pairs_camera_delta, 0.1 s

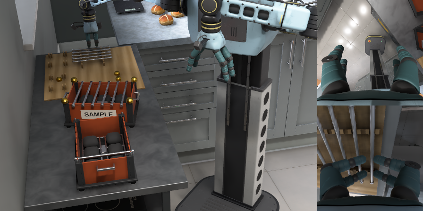R -320 -283 2303, 7 91 40, -18 -39 90, 12, tips 19 -15 109, 19 14 109, -19 14 109, -19 -14 109. L 160 -110 1461, 4 86 52, -83 -26 50, 112, tips 19 66 131, 19 -66 131, -19 -66 131, -19 66 131. Base. Camera 960, -4 -86 -51

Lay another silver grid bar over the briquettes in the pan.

R: position x=+1 y=+15 z=+9 rotation rx=+0.1 ry=-0.1 rz=+0.0 grip=-1 thumb thumb_x=+0 thumb_y=+0 thumb_z=+0 index index_x=+0 index_y=+0 index_z=-1 middle middle_x=+0 middle_y=+0 middle_z=+0 ring ring_x=+0 ring_y=+0 ring_z=+0 | L: position x=+0 y=+0 z=+0 rotation rx=+0.1 ry=+0.0 rz=+0.0 | base forward=+0 left=+0 turn_left=+0.0
